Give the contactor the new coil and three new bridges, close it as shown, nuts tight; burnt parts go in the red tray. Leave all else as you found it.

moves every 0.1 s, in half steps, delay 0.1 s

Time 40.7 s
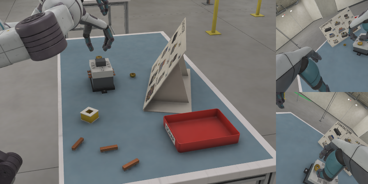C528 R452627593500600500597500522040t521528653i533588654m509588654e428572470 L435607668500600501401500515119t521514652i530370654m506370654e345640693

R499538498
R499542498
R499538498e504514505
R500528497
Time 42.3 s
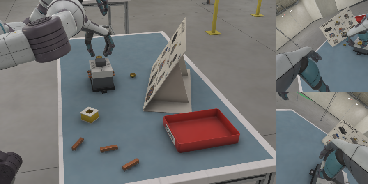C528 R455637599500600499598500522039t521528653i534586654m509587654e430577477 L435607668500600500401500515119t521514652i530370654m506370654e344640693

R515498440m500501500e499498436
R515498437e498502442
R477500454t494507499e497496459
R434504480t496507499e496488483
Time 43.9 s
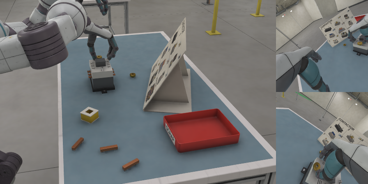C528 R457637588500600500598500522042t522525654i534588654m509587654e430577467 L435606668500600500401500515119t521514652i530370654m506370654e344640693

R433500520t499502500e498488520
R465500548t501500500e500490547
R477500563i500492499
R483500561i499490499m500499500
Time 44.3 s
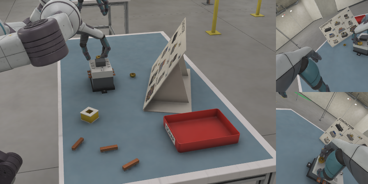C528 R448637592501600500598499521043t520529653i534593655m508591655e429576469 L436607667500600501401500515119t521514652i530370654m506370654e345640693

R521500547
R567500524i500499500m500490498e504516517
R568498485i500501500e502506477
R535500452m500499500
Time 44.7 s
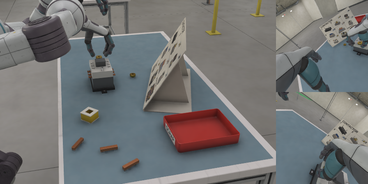C528 R454637599500600499598500522038t521528653i534586654m509587654e430577477 L435607668500600500401500515119t521514652i530370654m506370654e344640693

R517498439i500501500m500501500
R514498439m500502501
R477500454t494507499e497496459
R434502480t497507499e495484481
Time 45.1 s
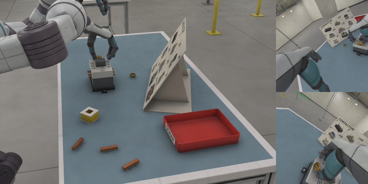C528 R457637588500600500598500522042t522525653i534588654m509588654e430577467 L435606668500600500401500515119t521514652i530370654m506370654e344640693

R434500518t500502500
R465500548t501500500m500497499
R477500566
R483500561i500490499
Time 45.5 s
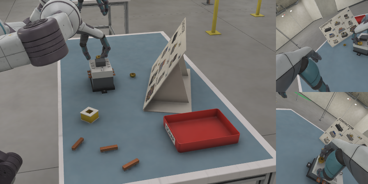C528 R448637592501600500598499521043t521529653i534593655m508592655e429575468 L435607667500600501401500515119t521514652i530370654m506370654e345640693

R521500547m501492499e501502541
R568500522i500499500m500490498e502506514
R568498485i500501500
R534500453m499500500
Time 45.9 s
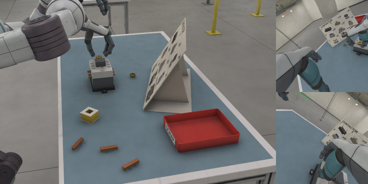C528 R454637599500600499598500522038t521528653i534587654m509587654e429576477 L435607668500600500401500515119t521514652i530370654m506370654e344640693

R517500439m500501500
R519500442t495501500
R496502477t493506499m500501500e499500480
R466502518t496507499e498490520
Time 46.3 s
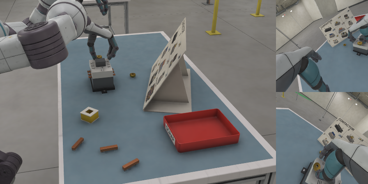C528 R458637589500600500598500522042t522525654i534588654m509587654e430577467 L435606668501600500401500515119t521514652i530370654m506370654e344640693

R460500531t499502499
R480498517t501500500
hold
hold
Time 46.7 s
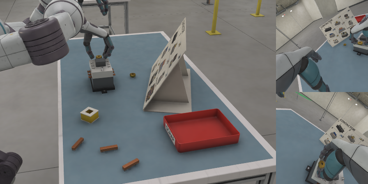C528 R452637593500600500598500522039t521528653i534588654m509588654e429576470 L435607668500600500401500515119t521514652i530370654m506370654e345640693

hold
hold
hold
R498498504
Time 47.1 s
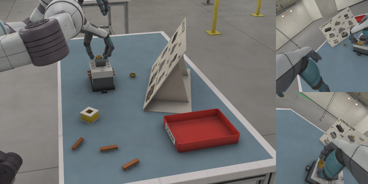C528 R452637592500600500598500522039t521528653i534588654m509588654e429576470 L435607668500600501401500515119t521514652i530370654m506370654e345640693

hold
hold
hold
R500500487
R497500474
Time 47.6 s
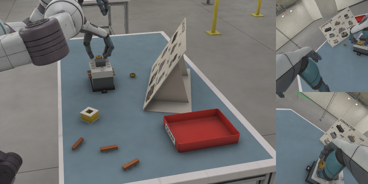C528 R452637593500600500598500522039t521528653i534588654m509588654e429576471 L435607668500600501401500515119t521514652i530370654m506370654e344640693

R480500470
R465500480
R471500512e499492514
R482502544e500494544
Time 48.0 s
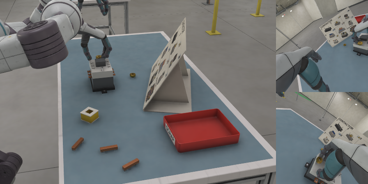C528 R449637588500600500598500522043t521528653i535595655m509588654e429576466 L436607668500600500401500515119t521514652i530370654m506370654e344640693

R479502562i499488499e500494562
R482502562i499489499m501498500e500500560
R521500547i499497500m502491499e501504541
R568502522i500501500m501490498e503512513
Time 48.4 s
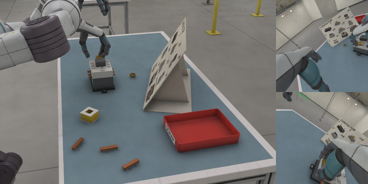C528 R446637597500600500598500521043t521528653i534586654m509596656e429575476 L436607668500600501401500515119t521514652i530370654m506370654e345640693

R567500483i500503500m500497499
R534500453m499500500
R517500439
R512498440
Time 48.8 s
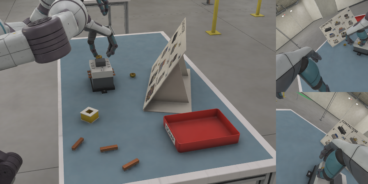C528 R456637596499600500598501522040t525527653i534587654m509587654e430577474 L436607668500600500401500515119t521514652i530370654m506370654e344640693

R476502455t494506499m500501500e495490457
R432502478t496508499e494484484
R434500518t499502500e497484521
R466498550
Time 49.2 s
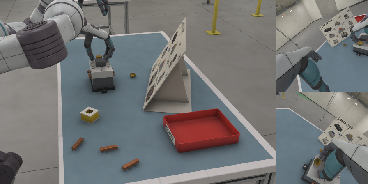C528 R451637587500600501598500522039t521528653i534588654m509588654e429576465 L436607667500600501401500515119t521514652i530370654m506370654e345640693

R477502566t501499500i500490499
R479502562i500491499
R520502546i500498500m501491498e502508543
R568500522m501490498e503510519
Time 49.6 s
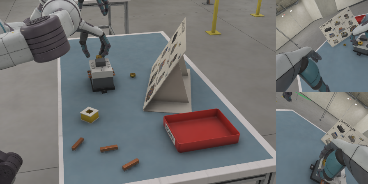C528 R446637597500600500598500521042t521528653i534587654m509595656e429575476 L436607668500600501401500515119t521514652i530370654m506370654e345640693

R568500482i500502500m500497499e503510479
R534500453m500501500e501504452
R517500439i500501500e500502438
R514498442m500501501e498500442
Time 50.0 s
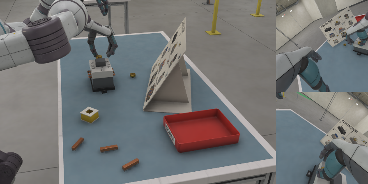C528 R456637596499600500598501522040t525527653i534588654m509587654e430577474 L436607668500600500401500515119t521514652i530370654m506370654e344640693

R476500455t493506500e497496453
R432502478t495507499e496488485
R434502518t499502500e498488520
R466500550t501500500e501496551
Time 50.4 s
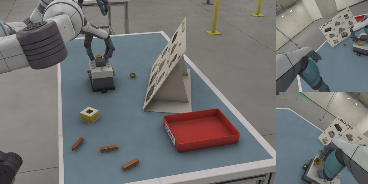C528 R451637587500600501598500522040t520528653i534589654m509588655e429576465 L436607667500600501401500515119t521514652i530370654m506370654e345640693

R477502566i500490499e501498567
R480500564i500490499e500498562
R521500547i500497500m501491498e501502541
R568500522i500501500m500491497e503512513
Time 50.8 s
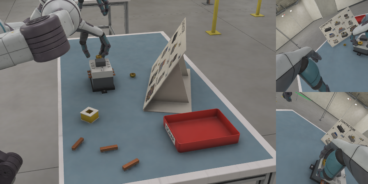C528 R447637597500600500598500521042t521528653i534587654m509595656e429575476 L436607668500600501401500515119t521514652i530370654m506370654e345640693

R568500482m500498499
R534502453
R515498440m500501501
R512498443
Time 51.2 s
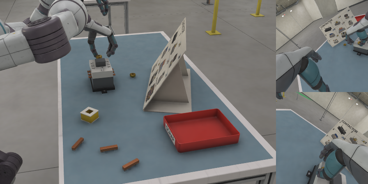C528 R456637596499600500598501522041t524526654i534588654m509587654e430576474 L436607668500600500401500515119t521514652i530370654m506370654e344640693

R475500458t496506499e497494459
R432504481t498506499e494482484
R434502518t500501500
R466498550
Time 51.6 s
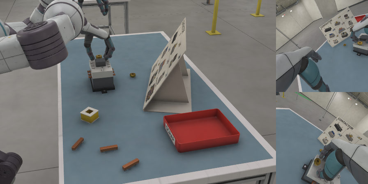C528 R451637587500600501598500522039t521528653i534588654m509588655e429575465 L436607667500600501401500515119t521514652i530370654m506370654e345640693

R476502565i499490499
R482502562i499491499
R522502545i500498500m500491498e501504541
R569500520m500491498e502508512
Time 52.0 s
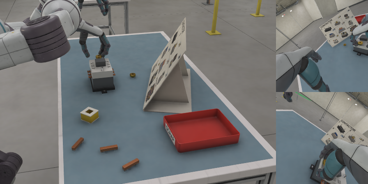C528 R446637598500600500598500522042t521528653i533587654m509594656e429575476 L436607668500600501401500515119t521514652i530370654m506370654e344640693

R568498482i500502501m500498500e502506477
R534500453m500501500e501504452
R517500439i500501500e500502435
R516500445e499502446
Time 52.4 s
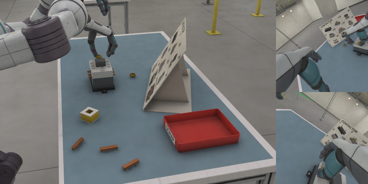C528 R456637596499600500598501522041t524526654i534588655m509587654e429576474 L436607668500600500401500515119t521514652i530370654m506370654e345640693

R495504481t496506499e499498480
R464508520t498507499
R460506531t500502499
hold
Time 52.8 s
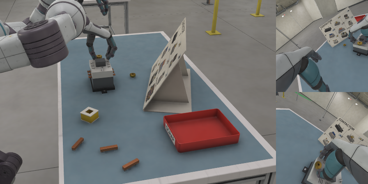C528 R454637591500600501598500522040t521528653i534588655m509588654e429576469 L436607667500600501401500515119t521514652i530370654m506370654e344640693

Rt501499500
hold
R502500499
hold
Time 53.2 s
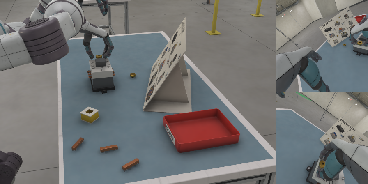C528 R452637593500600500598500522039t521528653i534588655m509588654e429576471 L435606668500600501401500515119t521514652i530370654m506370654e344640693

R498500501500502500500t500501500i500498500m500499500
R502500496500516500500t500504500i500495500m500495500
R504500492500532500500
R502500493500546500500t500504500i500495500m500495500e495484538
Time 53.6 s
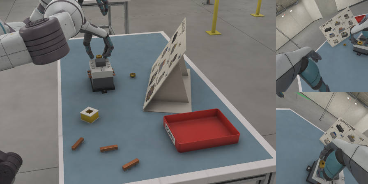C528 R452637593500600500598500518037t521529653i534586655m509587654e429576472 L435607668500600501401500515119t521514652i530370654m506370654e344640693

R500500497500550500500t500503500i500495500m500495500
R498500501499536498500t500503500i500495500m500495500
Rt500503500i500495500m500495500
Rt500503500i500495500m500495500
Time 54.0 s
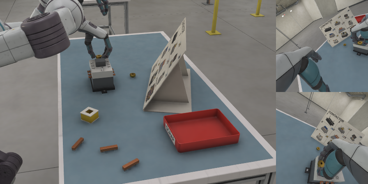C528 R452637592500600501599500488026t522533653i534580655m509580654e429574479 L435607668500600501401500515119t521514652i530370654m506370654e345640693

Rt500504500i500495500m500495500
Rt500504500i500500499m500495500
Rt500499500i500501499m500495500
R500500500498496501500t500503499i499496499m500499499
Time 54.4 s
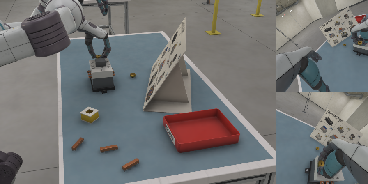C528 R452637592501600500599499487019t522536653i534577655m509575655e428573480 L435607668500600501401500515119t521514652i530370654m506370654e345640693

R500498500501490502500t500508498i499493499m500497498
R500498500501478502500t500511497i499491498m500497497
R499496498500468500500i499493498m500496498
R499496498500462500500t501509498e502506459
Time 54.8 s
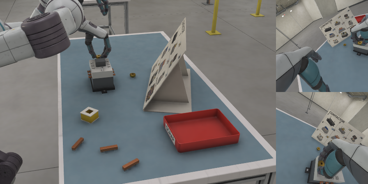C528 R452637592500600500600500494018t521537653i534576655m509574654e429574478 L435607668500600500401500515119t521514652i530370654m506370654e345640693

R500496500500460500500t501510497i498493498
R500498500500460500500t501511497i498492498m499495498
R499498498502460499500t502513497m499494498e502514459
R499498498503460500500i499491498
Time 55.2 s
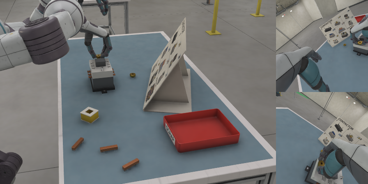C528 R452636592500600499598500521017t521538653i534576655m509574654e429576470 L435607668500600500401500515119t521514652i530370654m506370654e345640693

R499496498501460502500
R500496500501464502500t501512497
R500496500501470502500e501514473
R499494498501482502500
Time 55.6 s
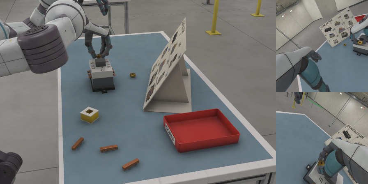C528 R452636592500600500588500547016t522538653i535576655m508574654e430579463 L435607668500600500401500515119t521514652i530370654m506370654e345640693

R499492498t500511497i498492497m500495498
R498490501t501512497i498491497
R500484500500500500500
R500472497t501508498i498494498m500496498
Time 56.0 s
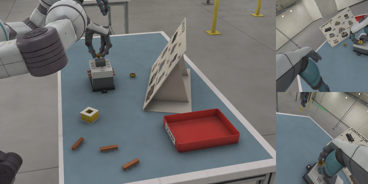C528 R452635592500600500584500554016t522538653i534575655m508574654e430580461 L435607668500600500401500515119t521514652i530370654m506370654e344640693

R505464493
R515470480
R529482463m500497499e493494461
R546492440e492504444
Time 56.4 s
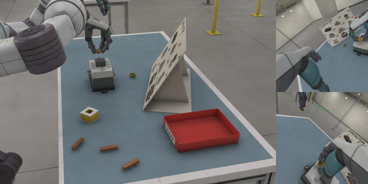C528 R453629591500600500584500554017t522537653i534576655m509573654e429577460 L435607668500600500401500515119t521514652i530370654m506370654e344640693

R561496426e490510432
R569502414e488518424
R572498411e484514422
R569500411500500500500t501510497i499493498
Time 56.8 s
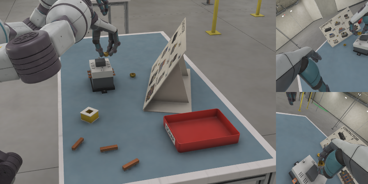C528 R464628577500600500584500554017t522537653i534576655m509574654e427579447 L435607668500600500401500515119t521514652i530370654m506370654e344640693

R567500415t501512497m500496498
R558506426t501513497i499492498m500495498
R548514439
R533526459e493516472
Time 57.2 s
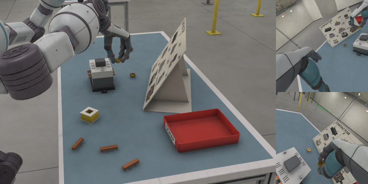C528 R478628559500600500584500554017t522537653i534576655m509574654e424584434 L435607668500600500401500515119t521514652i530370654m506370654e345640693

R522542474t500508498i499494498m500497499e495518478
R513564484t500509498e499530483
R509584489e503544487
R506596492t501509498e504556489
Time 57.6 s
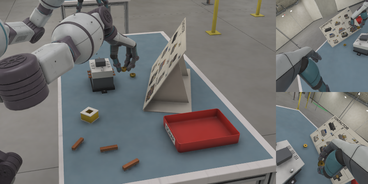C528 R483636553500600500584500554017t521537653i534575655m509574654e423588429 L435607668500600500401500515119t521514652i530370654m506370654e344640693

R505596493e502550490
R502584496
R502566499i498494498
R500544500
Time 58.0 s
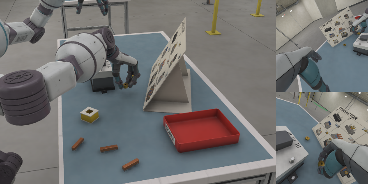C528 R484656551499600500584500554017t521537653i534575655m509574654e424598427 L435607668500600501401500515119t521514652i530370654m506370654e345640693

R500528500
R500512500
hold
hold
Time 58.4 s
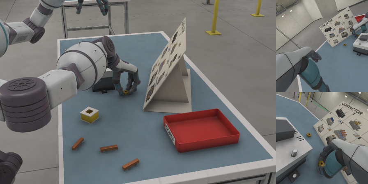C528 R484662551500600500584500554017t521537653i534575655m509574654e424602427 L435607668500600501401500515119t521514652i530370654m506370654e345640693

Rt501505499i500497499m500498499
R500500500t500499500i500499500m500499500
R500498500i500501500m500501500
R500494500
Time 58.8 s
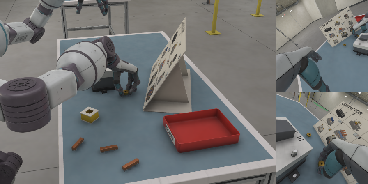C528 R484662551500600500584500554018t521536653i534576655m509574654e424602427 L435607668500600501401500515119t521514652i530370654m506370654e345640693

R500478500t500499500i500501500m500502500
R500456500i500501500m500502500e498470501
R500428500t500495500i499506500m500506500e496456498
R500410500t500492500i499510500m500511500e496450501
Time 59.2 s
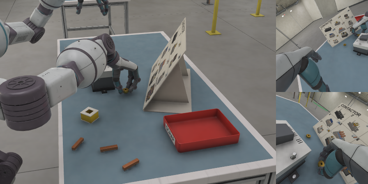C528 R484658551500600500584500554021t521535653i534577655m509576654e424600427 L435607668500600501401500515119t521514652i530370654m506370654e344640693

R500404500t500490500i500512500m500512500e495450504
R500406500t500490500i500511500m500512500e495448507
R498416501t500491500i500509500m500510500e495454507
R495432504500502500500t500495500e498462510
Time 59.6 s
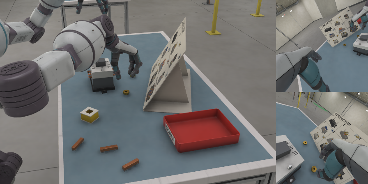C528 R484639551500600500584500554044t521525653i534590655m509589654e423590428 L435606668500600501401500515119t521514652i530370654m506370654e344640693

R487450513500506500500
R475466523500508500500
R457478539500514500500
R443484550500520500500
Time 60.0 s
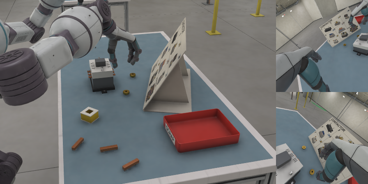C528 R482628554500600500586500551055t521520653i533595655m509595654e423583430 L435607668500600501401500515119t521514652i530370654m506370654e344640693

R428486563500526500500e508454556
R420486572498528501500
R420484572497528500500
R427486566498524501500
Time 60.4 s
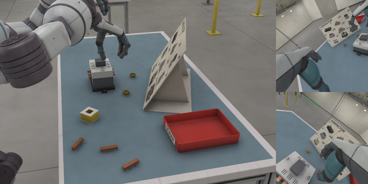C528 R468625565500600501593500536055t521520653i533595655m509596654e424575441 L435607668500600501401500515119t521514652i530370654m506370654e345640693

R445494549500518500500e504470564
R463502534500512500500e502478546
R482516515500508500500
R494526505
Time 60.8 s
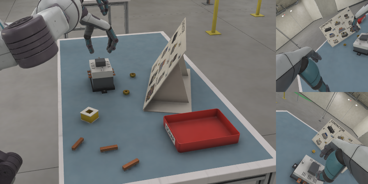C528 R456623576500600500597500523055t521520653i533595655m509596654e425569453 L435607668500600501401500515119t521514652i530370654m506370654e345640693

R498522501
hold
hold
hold
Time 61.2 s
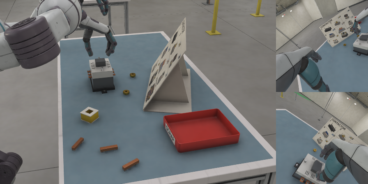C528 R455627577500600500598500521055t521520653i533595655m509596654e426571455 L436607668500600501401500515119t521514652i530370654m506370654e345640693

hold
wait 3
R502500499
R500500497
hold
